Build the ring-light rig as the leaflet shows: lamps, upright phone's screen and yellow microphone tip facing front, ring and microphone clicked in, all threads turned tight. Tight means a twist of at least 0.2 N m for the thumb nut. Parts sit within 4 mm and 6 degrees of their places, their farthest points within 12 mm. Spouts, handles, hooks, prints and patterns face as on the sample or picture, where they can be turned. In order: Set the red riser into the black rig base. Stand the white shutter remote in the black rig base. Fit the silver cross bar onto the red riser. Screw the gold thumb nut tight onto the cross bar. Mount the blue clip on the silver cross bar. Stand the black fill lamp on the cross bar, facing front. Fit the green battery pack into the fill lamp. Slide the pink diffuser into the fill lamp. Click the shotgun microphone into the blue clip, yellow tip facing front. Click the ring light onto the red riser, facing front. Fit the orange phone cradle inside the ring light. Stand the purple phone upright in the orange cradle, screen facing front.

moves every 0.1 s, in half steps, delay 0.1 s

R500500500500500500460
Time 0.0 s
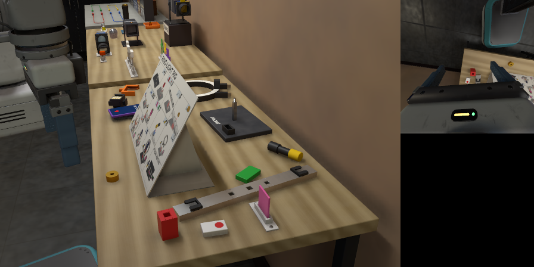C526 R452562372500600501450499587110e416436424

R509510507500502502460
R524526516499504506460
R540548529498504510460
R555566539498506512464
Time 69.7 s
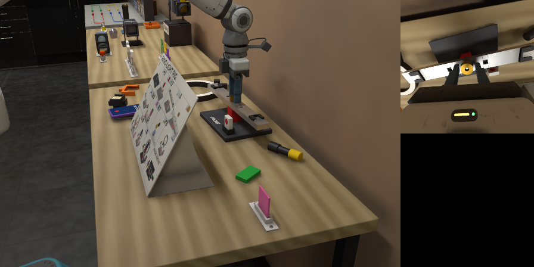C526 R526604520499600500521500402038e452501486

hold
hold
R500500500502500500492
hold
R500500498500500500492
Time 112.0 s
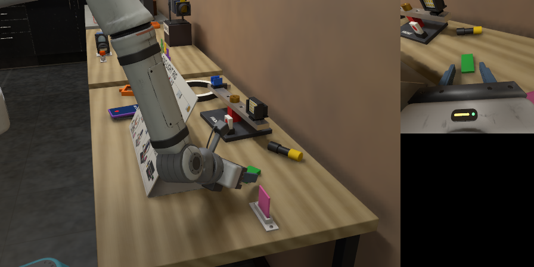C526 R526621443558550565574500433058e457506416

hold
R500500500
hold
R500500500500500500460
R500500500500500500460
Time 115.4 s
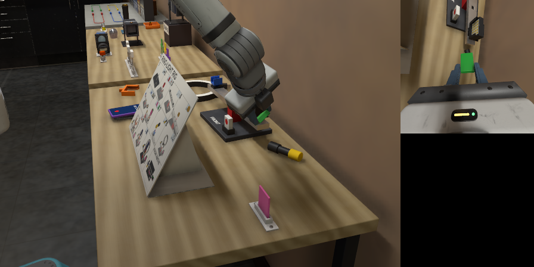C526 R536587457527579555569444546032e452479434

R492470523476470484500
R492470523476470484500
R492468525476472486500
R494470527476472484500
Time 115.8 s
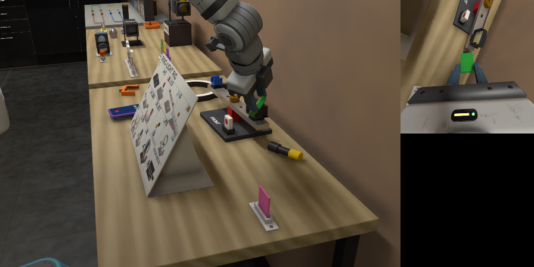C526 R534581462525585547551448568032e448472440

R496472528476472484500
R497472530477472482500
R499472532477472482500
R499476534477472482500
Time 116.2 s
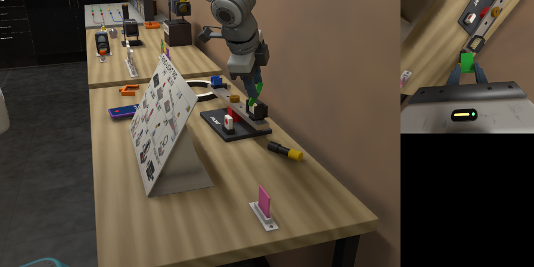C526 R533576468527589537529456585032e445466446

R503478535477472482500
R506482537477472480500
R510484538479472480500
R512486540479472480500
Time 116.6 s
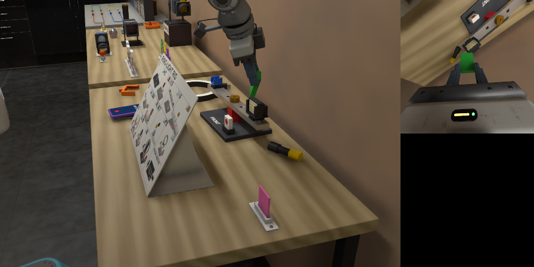C526 R534572475533590528506468595032e442463453

R514490541479472480500
R512496540479472480500
R512502538479470480500
R513508532479470480500
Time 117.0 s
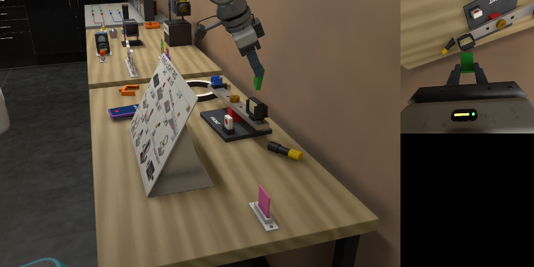C526 R537571483540589522482484597032e441462459

R512514528479474480500
R507526519482480485500
R504534511487486490500
R504526503495492495500
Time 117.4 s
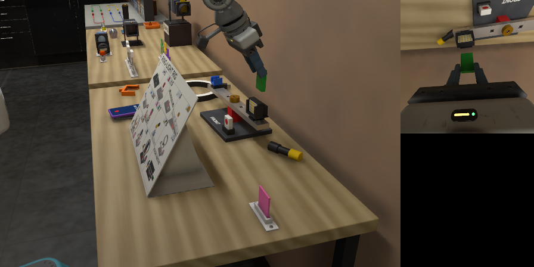C526 R539576488546587518466499594032e442465463

hold
hold
hold
hold
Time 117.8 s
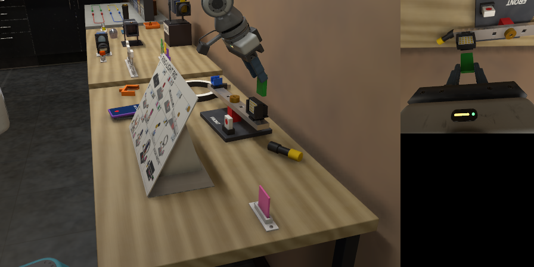C526 R539577488547587518465500594032e443466463

hold
R500506502
R500512502498502500500
R502518502
R500516502498500502500
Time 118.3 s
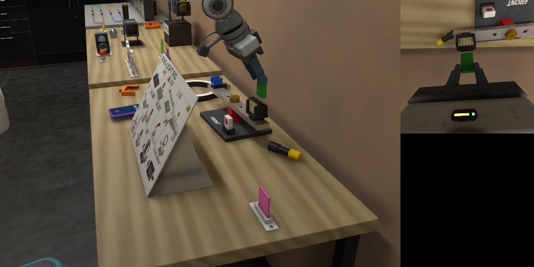C526 R539580488547587517466501594032e444467464

R500516500
R498518500500500500500
R498526498
R498532498
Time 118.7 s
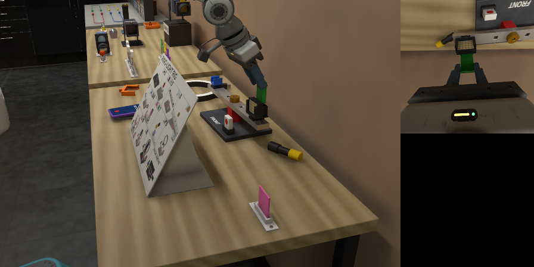C526 R539584488546587516466501594032e445470464

R500536498
R498542500
R498546500
R498548500
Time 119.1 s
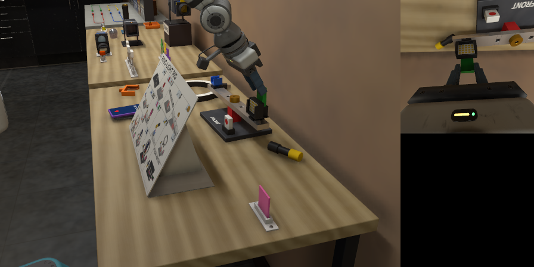C526 R539587488548586517466501594032e447472464

hold
R500534502
hold
hold
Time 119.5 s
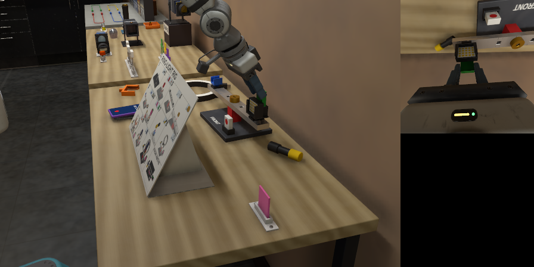C526 R539589488548586517466501594032e447473464

R500534502
R500538502
R500542500
R500540500
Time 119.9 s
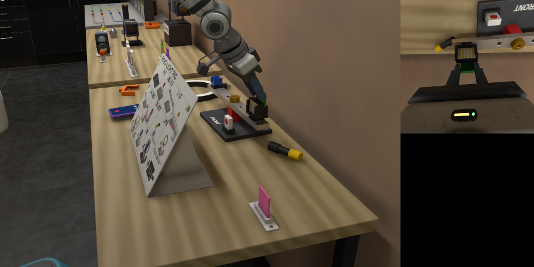C526 R539590488548586517466501594032e448474464

hold
hold
R500518500499500506515
R498504500
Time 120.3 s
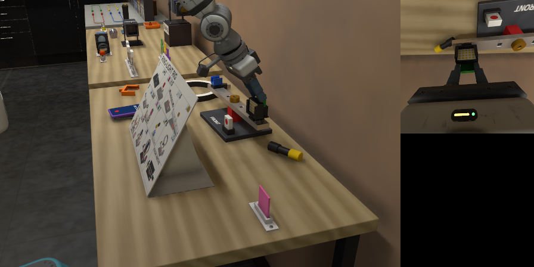C526 R539591488548586517466501594032e448474464

R498500500
hold
hold
hold
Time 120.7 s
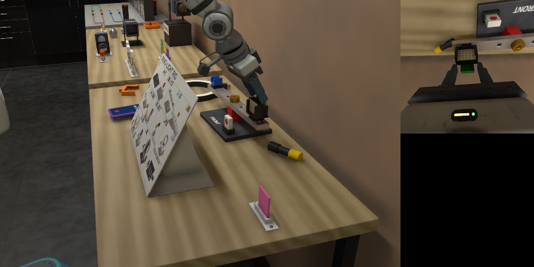C526 R539591488546587517466500594047e448474464

R490482496
R481464491500500500523
R476448472500500502500
R476448450499500508500
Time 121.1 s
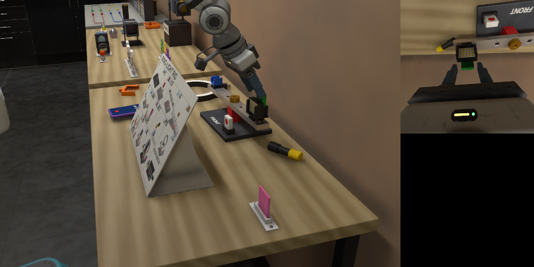C526 R536585485546587517466500594049e444468463

R486460419496500512500
R496480394496502514500
R504496383496502515500
R509502382496500515500
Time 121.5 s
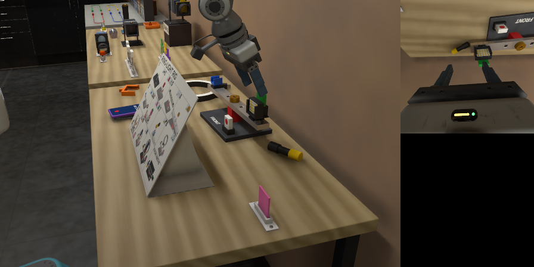C526 R535579466538592514466499594070e443464452

R506510384496500514500
R502516383496502512500
R500526387496504512500
R497534388496506510500
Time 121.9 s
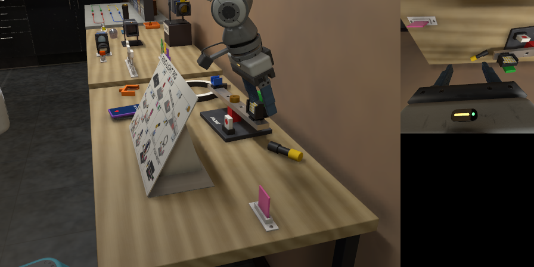C526 R536582442529595512467498594070e446468440

R493548394497506508500
R488556397497506506500
R485562402497508504500
R484564408498508502500
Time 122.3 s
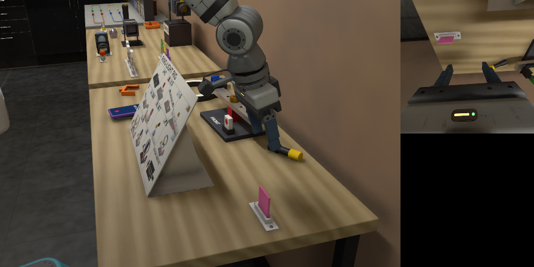C526 R534593421525596509472498596070e449476429

R486556423498506502500
R489542442498504502500
R493522468
R496508489498502500500
